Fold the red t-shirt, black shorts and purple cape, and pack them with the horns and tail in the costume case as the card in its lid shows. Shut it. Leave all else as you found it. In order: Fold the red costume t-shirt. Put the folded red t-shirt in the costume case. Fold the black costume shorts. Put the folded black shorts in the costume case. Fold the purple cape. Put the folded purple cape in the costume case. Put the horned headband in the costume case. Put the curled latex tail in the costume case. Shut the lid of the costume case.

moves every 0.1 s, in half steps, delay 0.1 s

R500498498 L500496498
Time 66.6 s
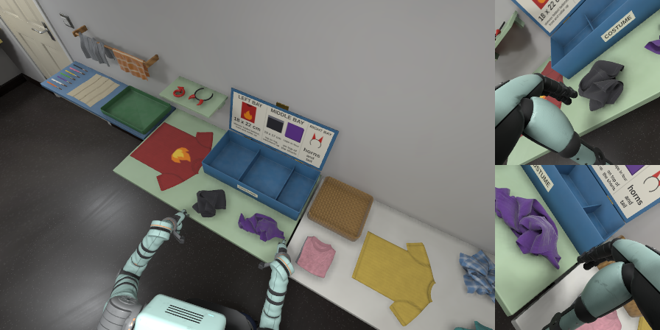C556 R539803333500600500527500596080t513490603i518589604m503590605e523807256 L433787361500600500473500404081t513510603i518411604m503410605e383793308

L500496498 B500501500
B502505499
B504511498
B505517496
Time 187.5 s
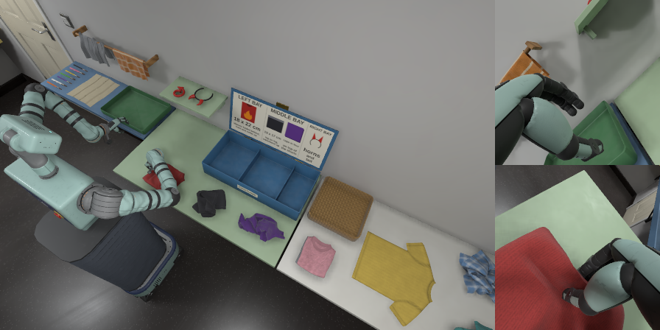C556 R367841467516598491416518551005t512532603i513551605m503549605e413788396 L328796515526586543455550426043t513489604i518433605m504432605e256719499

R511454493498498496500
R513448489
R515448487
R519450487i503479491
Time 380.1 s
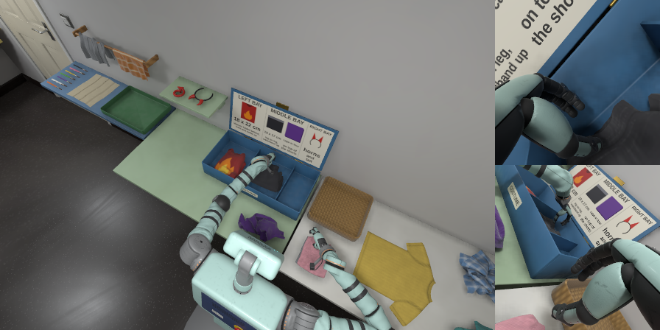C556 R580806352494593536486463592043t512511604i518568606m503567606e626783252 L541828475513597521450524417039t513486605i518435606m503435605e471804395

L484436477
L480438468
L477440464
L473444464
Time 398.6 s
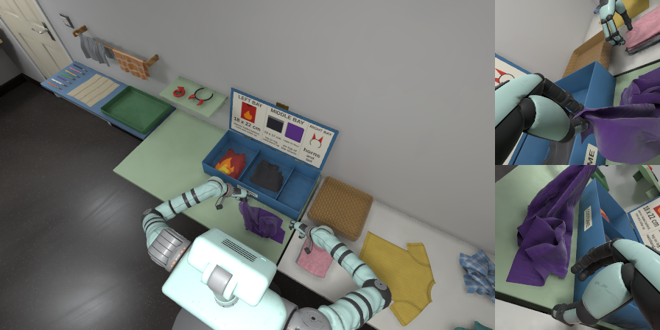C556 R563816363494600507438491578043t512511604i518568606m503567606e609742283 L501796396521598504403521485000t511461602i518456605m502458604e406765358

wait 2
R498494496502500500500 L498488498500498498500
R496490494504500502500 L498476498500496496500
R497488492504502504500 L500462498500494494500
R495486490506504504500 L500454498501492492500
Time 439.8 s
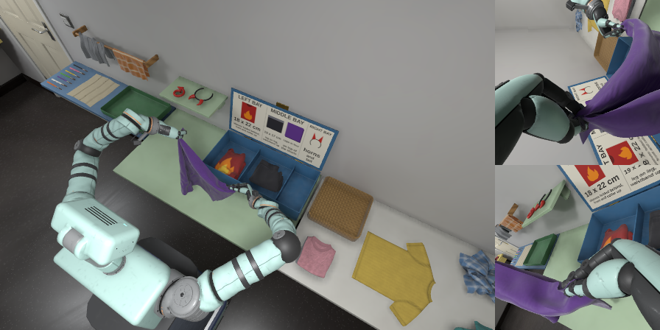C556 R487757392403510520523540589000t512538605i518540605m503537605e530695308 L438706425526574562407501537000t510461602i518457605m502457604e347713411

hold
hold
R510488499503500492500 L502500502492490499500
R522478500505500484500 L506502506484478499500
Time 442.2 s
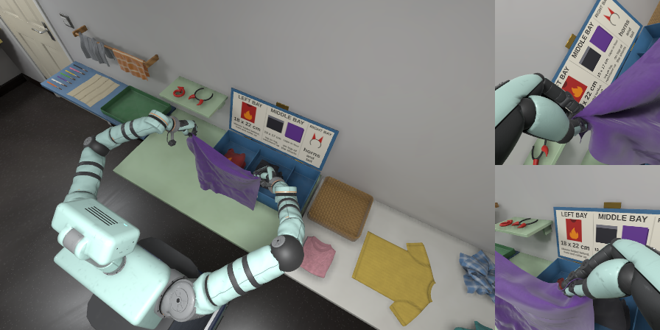C556 R514738397428562530536496593000t512538605i519540605m503537605e528678299 L446725438507599513422513438000t510461602i518457605m502456604e356711412

R512490499505500484500 L502536506489474491500e508524501
R510490499505500484500 L502538506489474491500e506530498
R508492497505502488500 L502532506490480493500e506524498
R504492498505502492500 L500520504494486494500e504510500
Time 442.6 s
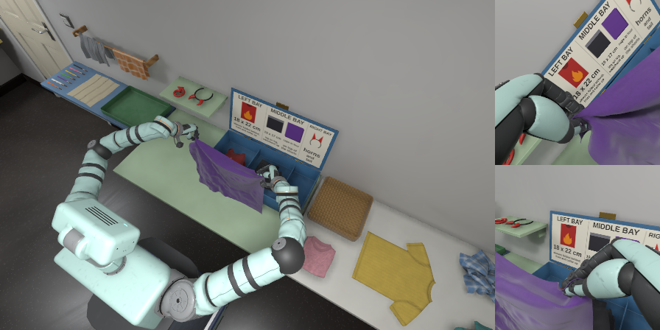C556 R517736398435569534536488593000t512538605i518540605m503537605e528677297 L447733440512599505437511423000t509461602i518458605m502456604e357717412

R502498498502500496500 L498512500496492496500e502508500
hold
R498494498
hold
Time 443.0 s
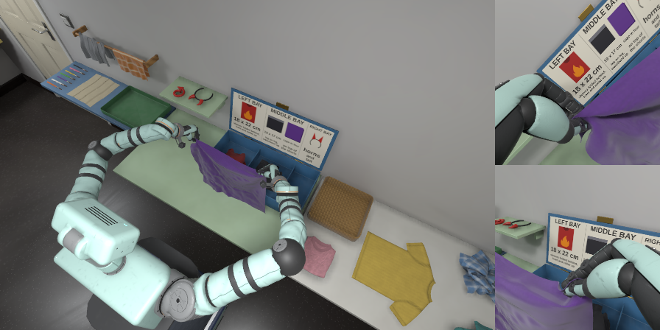C556 R518736398437570535536486592000t512538605i518540605m503537605e529677296 L447736440514599503441511420000t509461602i518458605m502457604e356718412

hold
hold
hold
hold
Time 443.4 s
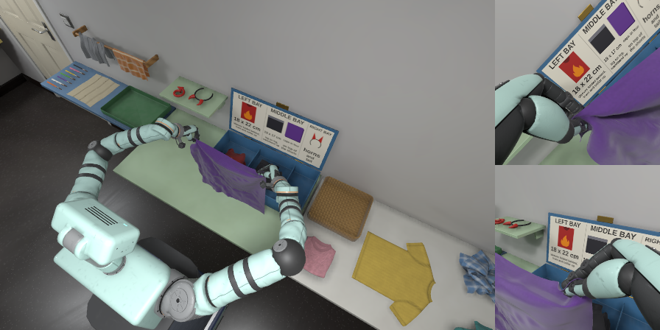C556 R518736398437570535536486592000t512538605i518540605m503537605e529677296 L447736440514599503441511420000t510461602i518458604m502456604e356718412

L496496498
hold
hold
hold
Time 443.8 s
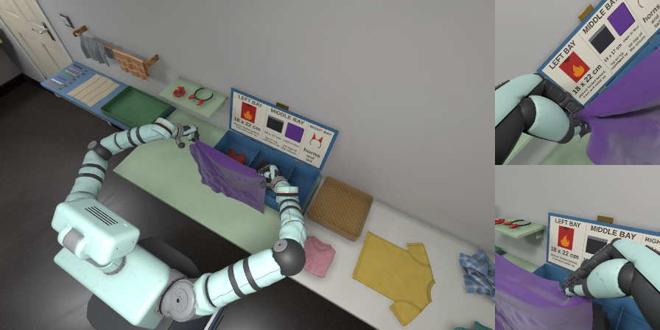C556 R518736398437570535536486592000t512538605i518540605m503537605e529677296 L447736440514599503441511420000t510461602i518458604m502456604e356718412

hold
hold
hold
hold
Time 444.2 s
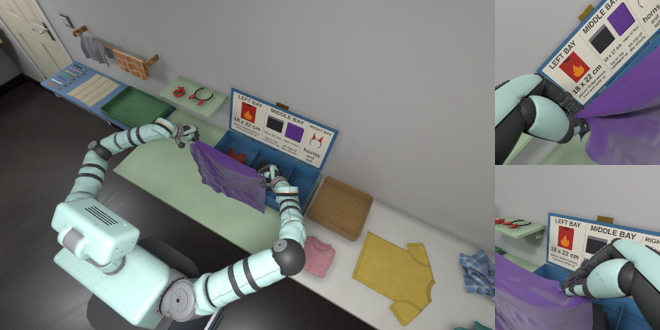C556 R518736398437570535536486592000t512538605i518540605m503537605e529677296 L447736440514599503441511420000t509460602i518458604m502456604e356718412

Lt508476486
hold
hold
hold
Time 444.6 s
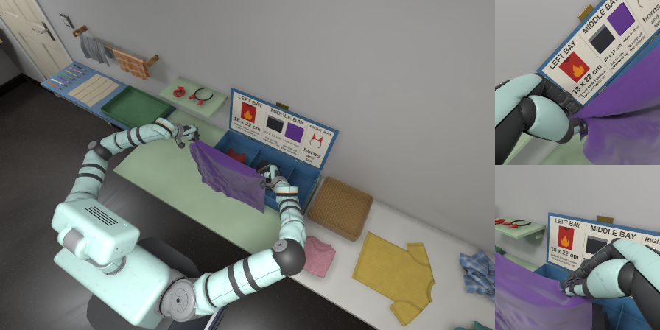C556 R518736398437570535536486592000t512538605i518540605m503537605e529677296 L447736440514599503441511420000t508459602i518458604m502455605e356718412

hold
hold
hold
hold
hold
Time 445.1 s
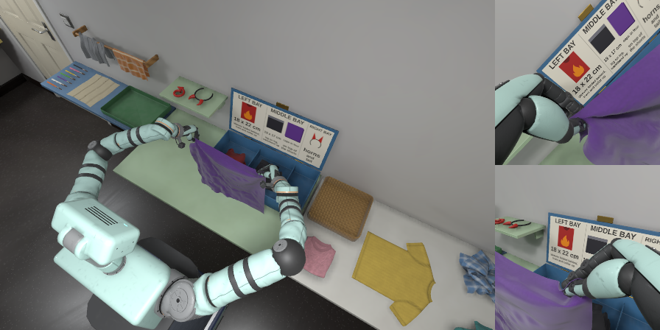C556 R518736398437570535536486592000t512538605i518540605m503537605e529677296 L447736440514599503441511420000t508459602i518458604m502455605e356718412

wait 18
R502506504498504498500 L502506506500496502500
R507516509496510498500 L505516512500494502500
R511526513494514498500 L507526519498492502500
R511534515492516495500 L506536521498492502500
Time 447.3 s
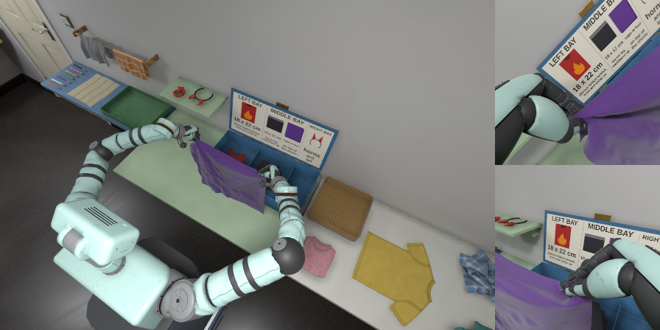C556 R519738399439571536539487591000t512538605i519540605m503537605e529678297 L448738442513599503443510419000t508459602i518458604m502455605e358719412

R507536513494516496500 L505538516500492500500
R505536508496514498500 L501538510500492500500
R502536502496510498500 L500538504
R500536498498506498500 L498536500500498500500
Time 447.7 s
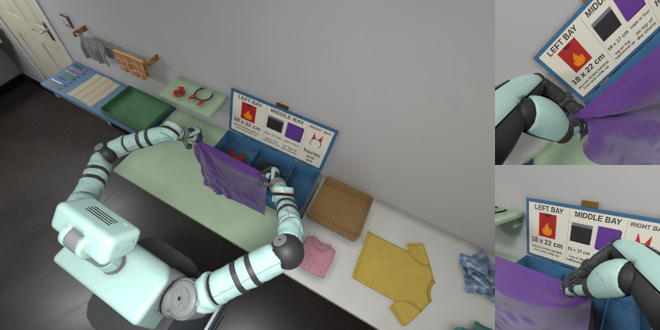C556 R521747402445574539549491587000t512538605i519541605m503537605e529682301 L449747446511599502448508415000t508459602i518458604m502455605e360723412

R496536494 L494536494502498498500
R493536487 L491536487
R487536481502500498500 L489534483502500498500
R486534477 L486534477502500498500
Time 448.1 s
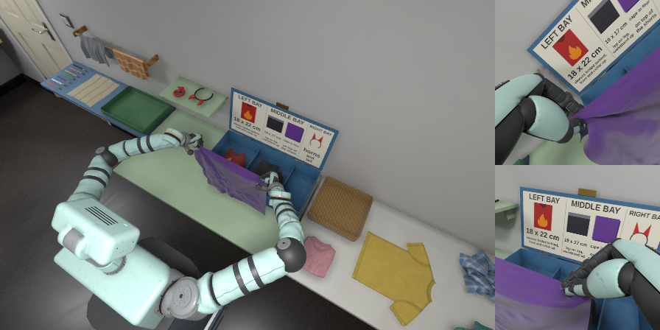C556 R521756401446574540551491586000t512538605i519541605m503537605e532690300 L448756445512599503449509415000t508459602i518458604m502455605e358728411

R486532475504500498500 L484532475502500498500
R484530475 L484530475502500498500
R484528473502500498500 L484528473504500498500
R482528471504500498500 L482528471
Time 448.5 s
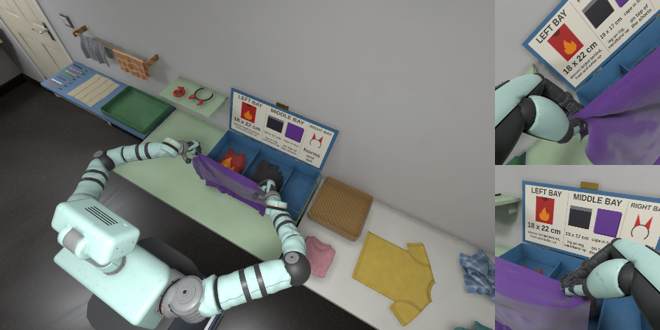C556 R518764396447574541551489585000t512538605i519541605m503537605e537701293 L446764440513599505449511415000t508459602i518458604m502455605e354733409

R480526468 L480526470502500498500
R480526468502500498500 L480526470502500498500
R480526468502500498500 L480526468502500498500
R480524468504500498500 L478524466
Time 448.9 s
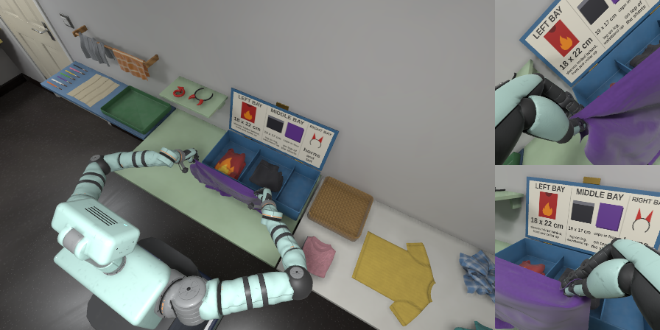C556 R514770390449574543551486585000t512538605i519541605m503537605e539711286 L442770434515599507449514415000t508459602i518458604m502455605e348737407

R480524468 L478524468502500500500
R480524468502500498500 L480526468502500498500
R480526468502500498500 L480526468502500498500
R480526468 L480524468
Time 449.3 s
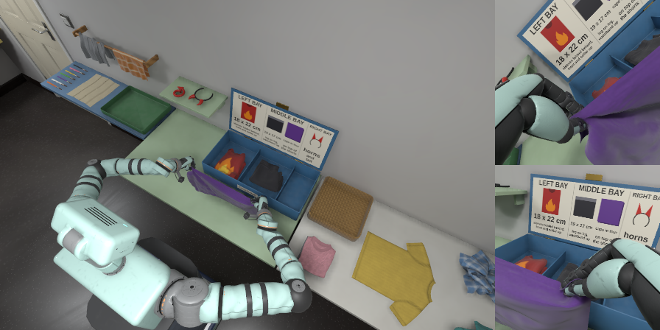C556 R510777382450574545551483585000t512538605i519541605m503537605e539722277 L437777426516598509449516415000t508459602i518458604m502455605e342743404

R480526468502500500500 L480526470502500500500
R480526468 L480526470
R480526470502500498500 L482526471502500498500
R480526470 L482526471
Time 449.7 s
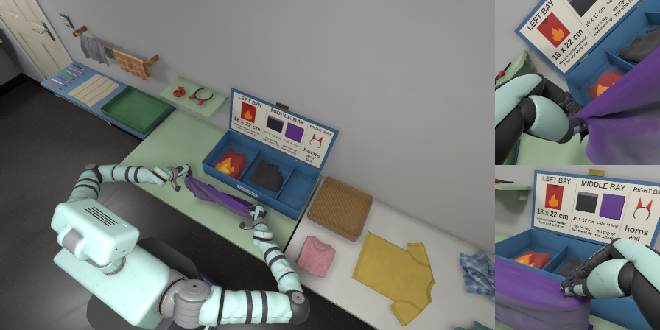C556 R506784376450574546551482584000t512538605i519541605m503537605e538730271 L433783420516598511449518416000t508459602i518458604m502455605e338747400

R480526470502500500500e492528477 L480526468
R480526470e492526477 L480526470
R480524468502500498500e490526475 L480526470502500500500
R480524468e488528473 L480526468
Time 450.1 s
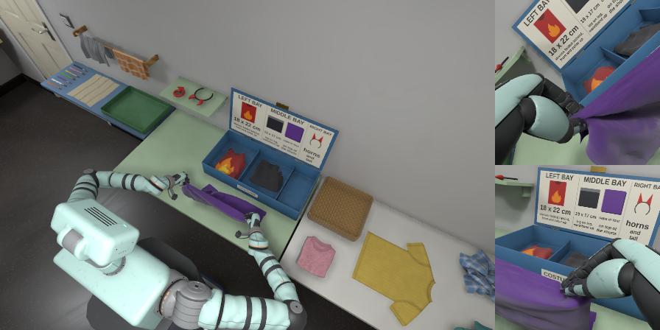C556 R502790369451573547551481584000t512538605i519541605m503537605e536736265 L429790413517598511449519416000t508459602i518458604m502455605e335752396

R482526471e488528475 L480524468502500498500
R480526470 L480524470
R480524468 L480526470e485512483
R482524471 L482526471e487512485
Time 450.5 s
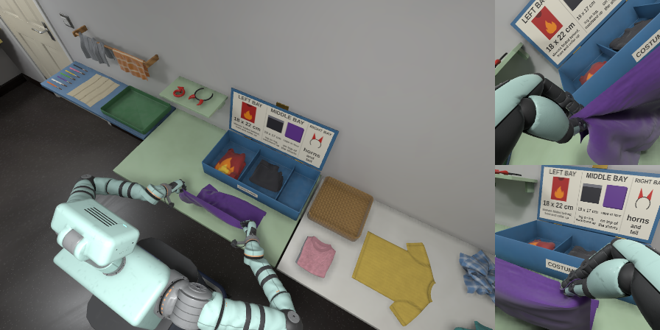C556 R498795364451573547551480584000t512538605i519541605m503537605e533740261 L426795408518598513449520416000t508459602i518458604m502455605e332755393

R486520477502498500500 L486518477e489510485
R489514483 L489512483e491510489
R493504489500500498500 L493504489e496504494
R496500496 Le498502498
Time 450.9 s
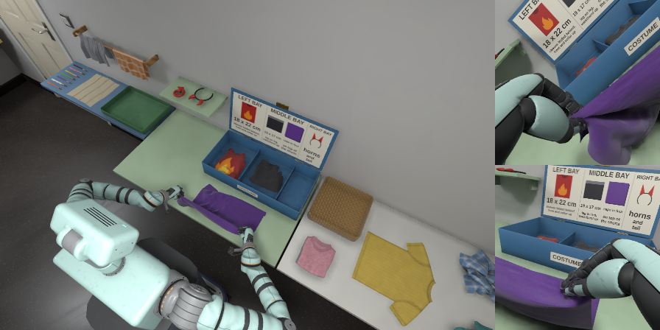C556 R495800359451573547550479584000t512538605i519541605m503537605e530745256 L423800403518598513449520416000t508459602i518458604m502455605e329757390

hold
hold
hold
hold
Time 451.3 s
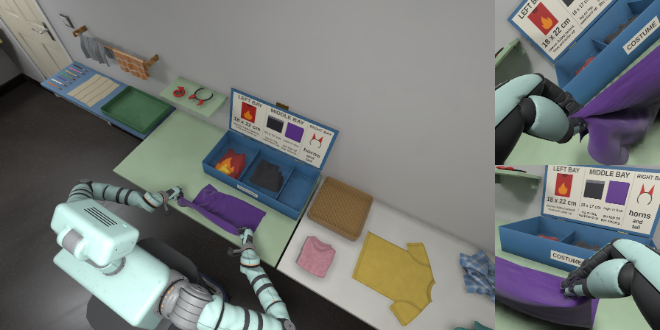C556 R495801358451573547550479584000t512538605i519541605m503537605e530745255 L423800402517598513449520416000t508459602i518458604m502455605e329757390

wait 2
R498496498
R496492496 L496494496
R494488494 L494488494
R493482489 L493482491502500498500
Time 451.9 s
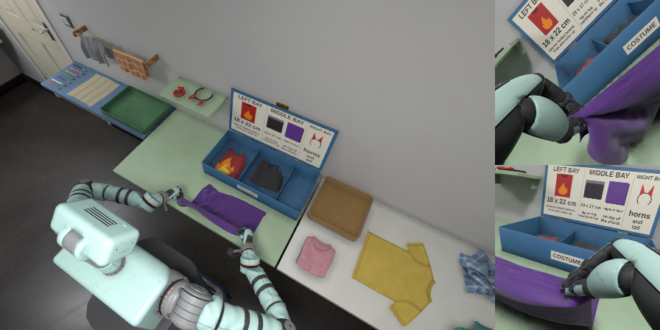C556 R495800358451573547550479584000t512538605i519541605m503537605e531744255 L422799402517598513449520416000t508459602i518458604m502455605e329757390

R493476487 L493478487
R491474485500500502500 L491476485
R491476487 L491476487
R491476487 L491476487
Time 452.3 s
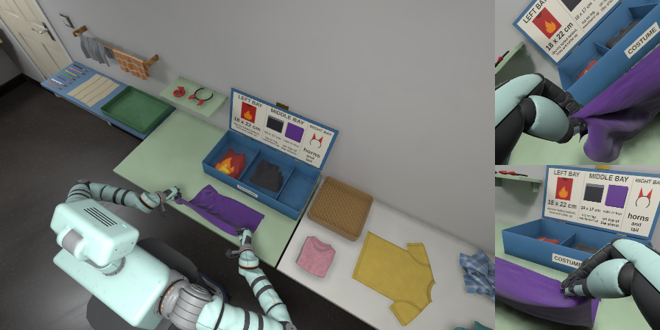C556 R493795355451573547550480584000t512538605i519541605m503537605e531742253 L421795399518597514449521416000t508459602i518458604m502455605e328756389

R491476487502500500500 L491476487
R493480489 L493482489
R495486492 L495486492e500494504
R498490496
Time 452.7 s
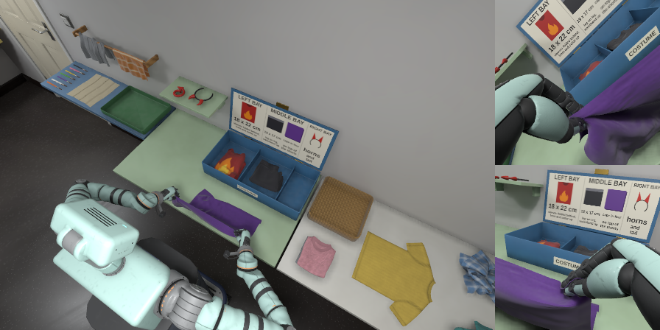C556 R492792353451573548551479584000t512538605i519541605m503537605e532739251 L419792397518597513449521416000t508459602i518458604m502455605e327756389

R498494498 L498496498
hold
hold
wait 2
B498500500
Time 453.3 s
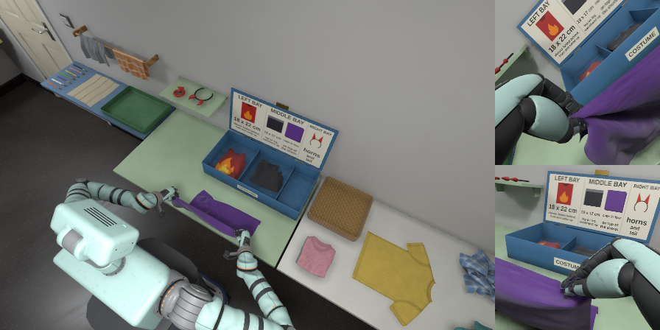C556 R492791353451573548550479584000t512538605i519541605m503537605e532738251 L419791397518597513449521416000t508459602i518458604m502455605e327755390

B489500501
B475500501
B464500501
B462500501
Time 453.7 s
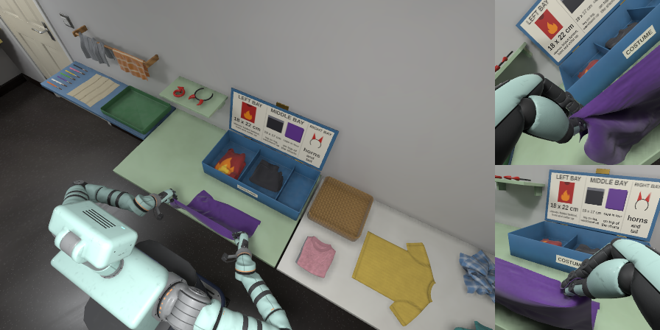C556 R487791346450573547550480584000t512538605i519541605m503537605e527738242 L415792390518598513449520416000t508459602i518458604m502455605e321755381

B470500501
B486500501
hold
hold
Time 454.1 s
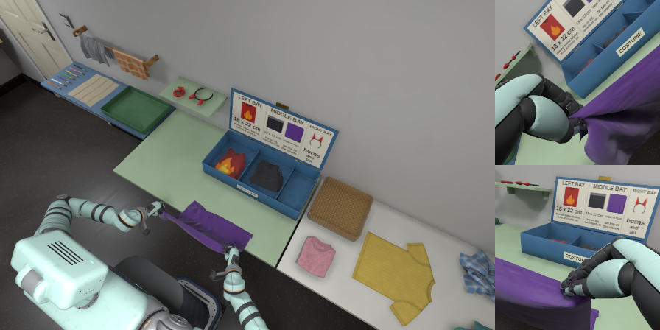C556 R480790335451572549550478584000t512538605i519541605m503537605e523738236 L408790378519597515450522416000t508459602i518458604m502455605e317755374

L511504517498500500500
hold
hold
hold
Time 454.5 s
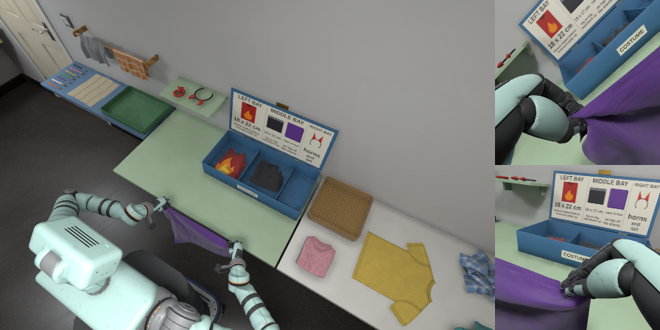C556 R483791339450573547550479584000t512538605i519541605m503537605e523738236 L410791383518597513450521416000t508459602i518458604m502455605e317755374

hold
hold
hold
hold
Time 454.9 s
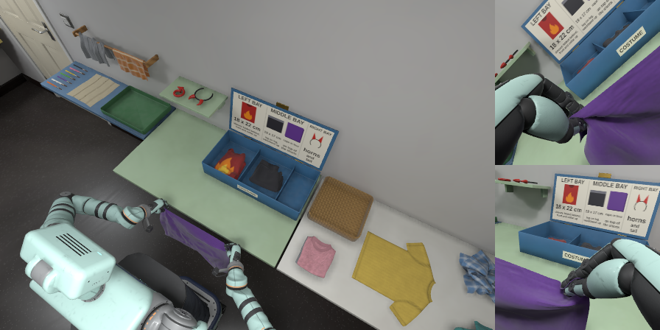C556 R482791338450572548550479584000t512538605i519541605m503537605e523738236 L410791382519597514450521416000t508459602i518458604m502455605e317755374

hold
hold
R498486498498500500500 L498486498500500500500
R502478502496500502500 L502478504496500502500
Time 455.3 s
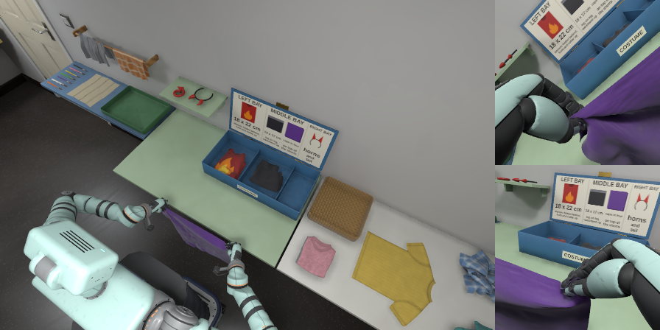C556 R483791339450573547550479584000t512538605i519541605m503537605e523738237 L410791382518597513450521416000t508459602i518458604m502455605e317755374

R507470509496500504500 L507470511494500504500
R509462515494500504500 L509462515494500506500
R511458515492502503500 L509458517494500506500
R509458513492502505500 L509456515492500503500
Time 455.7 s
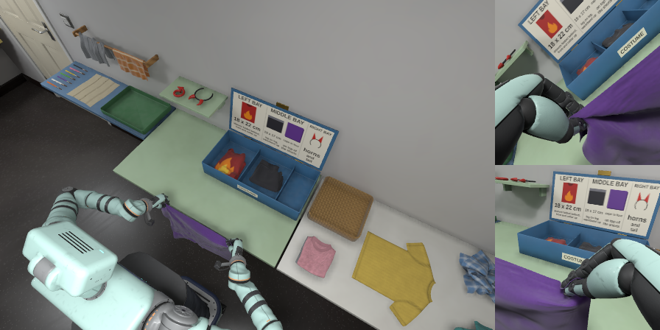C556 R485783341449574544551485585000t512538605i519541605m503537605e527729241 L412783385515599508449515415000t508459602i518458604m502455605e321751379

R507458513494500506500 L509456513492500503500
R507456513494500504500 L507456513494500504500e518466527
R507456513494500504500 L507458515494500504500
R507458515494500504500 L509458515494500504500
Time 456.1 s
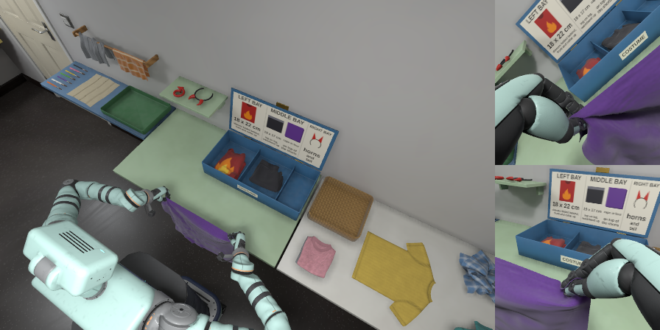C556 R486775344446574541552491585000t512538605i519541605m503537605e529721244 L414775388512599503449509415000t508459602i518458604m502455605e324746383

R509458515494500504500 L509458515494500504500
R509458515494500504500 L507458515494500504500
R509458515494500504500 L507456515494500504500
R507458513494500504500 L507458515494500504500
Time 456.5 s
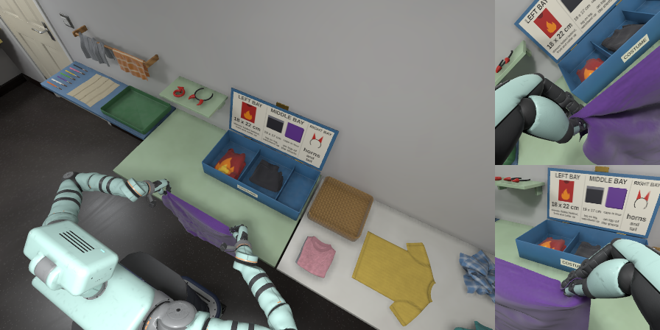C556 R489766348444574537552497585000t512538605i519541605m503537605e530712248 L416766391509600498448503414000t508459602i518458604m502455605e327739388

R505464510496500504500e499462514 L505466510
R504474506498500502500 L504476506498500502500
R502486502 L502486502
hold
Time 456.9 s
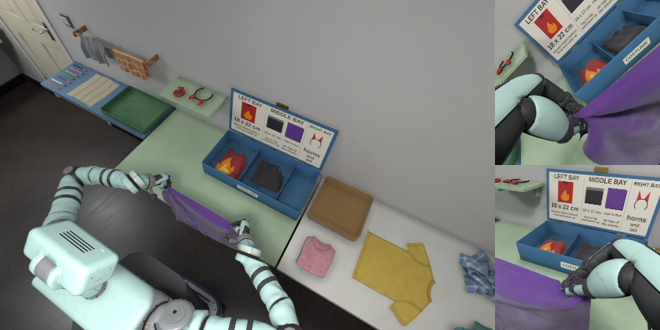C556 R490760350443574535552500586000t512538605i519541605m503537605e529704250 L417760394507600495448500414000t508459602i518458604m501455605e331733391

L498496498
hold
hold
hold
